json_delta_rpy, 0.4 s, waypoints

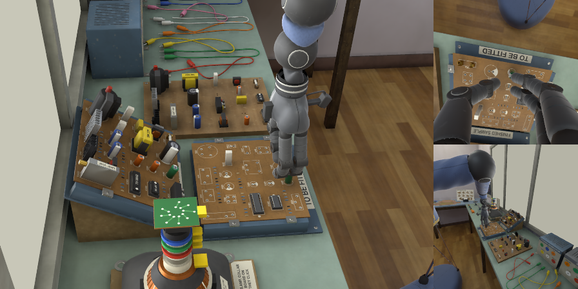R 610 75 842, -1 0 -100, -38 92 1, 20, tips 0 -22 176, 15 19 176, -15 20 178. Base. Camera 624 946 1591, 11 -76 -64, -99 -16 3

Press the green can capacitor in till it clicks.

{"arm": {"position": {"x": -0.9, "y": 1.4, "z": -12.0}, "rotation": {"roll": -0.6, "pitch": -0.3, "yaw": 0.1}, "grip": 0.14, "thumb": {"thumb_x": 0.0, "thumb_y": -0.8, "thumb_z": -0.1}, "index": {"index_x": 0.0, "index_y": 3.0, "index_z": 2.5}, "middle": {"middle_x": 0.0, "middle_y": -0.4, "middle_z": 0.2}}, "base": {"forward": 0.1, "left": 0.3, "turn_left": 0.0}}
